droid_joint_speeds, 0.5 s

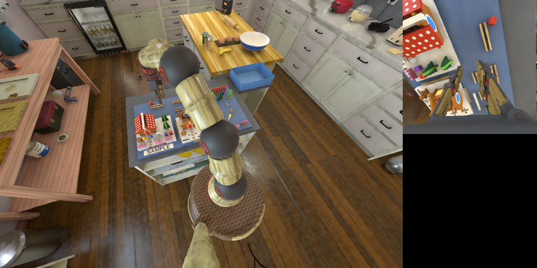R joints 3 28 21 69 -1 62 124, 719 -42 163, -1 -1 -100, 80 -60 0, 36. Torso joints 221. Base. Camera 32 150 836, 39 -31 -87, -62 -79 0

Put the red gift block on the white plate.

[-0.11, 0.71, -0.28, -0.74, 0.00, 0.30, 0.31, 0.73, 0.000, 0.000, 0.000, 0.000]
